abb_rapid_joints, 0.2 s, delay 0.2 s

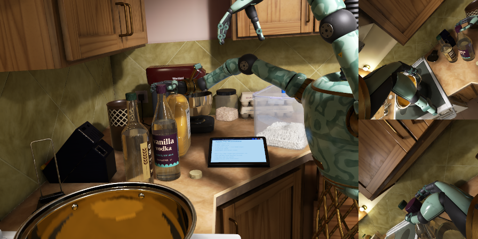R joints 126 34 -23 57 -77 72 151, 548 -335 1252, 42 91 4, 91 -42 0, 46, tips 13 10 104, 18 68 106, 3 68 105. L joints 163 -13 64 26 135 108 -141, 329 -13 1415, 0 0 -100, -100 0 0, 81, tips 13 10 103, 18 -89 104, 3 -89 105. Torso joints 786. Camera 514 840 1448, -2 -97 -26, -100 4 -7
T_ROB_R: MoveAbsJ [126.1,34.0,-23.0,57.5,-77.2,72.3,150.6], vmax, fine, tool0;
T_ROB_R: g_MoveTo 45.5;
T_ROB_R: Set_thumb [13.1,10.0,104.5];
T_ROB_R: Set_index [18.2,67.9,105.5];
T_ROB_R: Set_middle [3.3,68.4,105.3];
T_ROB_L: MoveAbsJ [163.1,-13.1,64.1,26.4,135.5,107.5,-141.4], vmax, fine, tool0;
T_ROB_L: g_MoveTo 80.6;
T_ROB_L: Set_thumb [12.7,10.3,103.3];
T_ROB_L: Set_index [17.8,-89.0,104.3];
T_ROB_L: Set_middle [3.5,-89.5,105.3];
Set_torso [786.3];

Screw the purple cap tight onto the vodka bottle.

T_ROB_R: MoveAbsJ [127.2,33.9,-23.3,59.6,-77.1,72.4,149.3], vmax, fine, tool0;
T_ROB_R: Set_thumb [13.1,10.2,104.5];
T_ROB_R: Set_index [18.2,68.1,105.5];
T_ROB_R: Set_middle [3.3,68.4,105.2];
T_ROB_L: MoveAbsJ [163.0,-13.2,64.0,26.3,135.5,107.5,-141.5], vmax, fine, tool0;
